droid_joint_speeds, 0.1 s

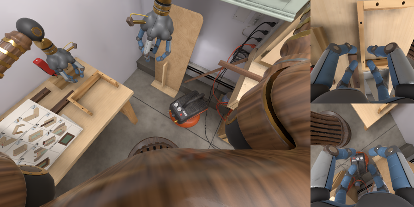R joints 53 109 -86 124 -66 71 -70, 539 -116 328, -2 22 -97, 76 -63 -16, 55, tips 0 -37 179, 38 0 179, 0 38 179, -38 0 179. L joints 58 77 -86 99 82 -97 125, 674 344 148, -7 -5 -100, -10 -99 5, 47, tips 0 33 179, 33 0 179, 0 -33 178, -33 0 178. Torso joints 321. Base. Camera 96 -15 743, 40 -11 -91, -26 -97 0

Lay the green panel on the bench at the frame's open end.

[0.00, -0.01, -0.02, 0.01, -0.02, -0.01, 0.01, 0.72, 0.000, 0.000, 0.000, 0.000, 0.000, 0.000, 0.000, 0.000, 0.000, 0.000, 0.000, 0.000, 0.02, 0.27, 0.18, 0.18, 0.30, -0.09, 0.00, 0.75, 0.000, 0.000, 0.000, 0.000, 0.000, 0.000, 0.000, 0.000, 0.000, 0.000, 0.000, 0.000, 0.010, 0.000, 0.000, 0.00]
